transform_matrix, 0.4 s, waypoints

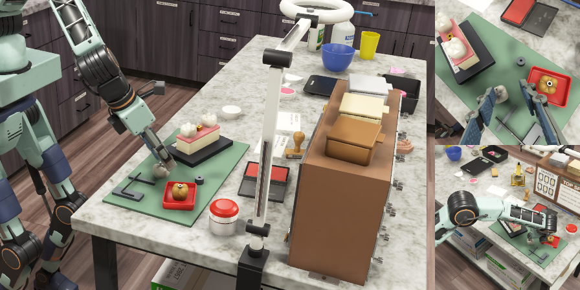R 652 -172 77, 30 40 -87, 82 -57 2, 50. Base. Camera 1164 -1109 701, -33 81 -48, 92 40 5
matrix: 0.488 0.818 0.304 0.652 0.716 -0.574 0.397 -0.172 0.500 0.024 -0.866 0.077; gripper: 0.050
base: 0.000 0.000 0.000

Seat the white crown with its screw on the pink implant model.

matrix: 0.358 0.902 0.241 0.634 0.775 -0.431 0.462 -0.159 0.521 0.021 -0.853 0.073
